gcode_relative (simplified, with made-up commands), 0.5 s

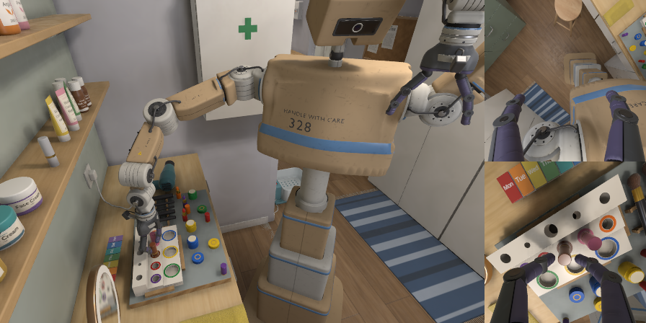R 395 -471 883, -1 -5 -100, -99 -11 2, 31, tips 0 -24 146, 0 23 147. L 169 227 1387, 0 0 -100, 0 -100 0, 126, tips 0 75 146, 0 -74 147. Base. Camera 844 52 1620, -78 -32 -54, -38 93 -1

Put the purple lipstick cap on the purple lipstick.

T1 G91 G1 X-6.2 Y36.1 Z21.0 A0.3 B0.1 C-3.0 S31.0
T1 M100 (thumb) 0.0 0.9 0.1
T2 G91 G1 X0.0 Y-0.3 Z0.1
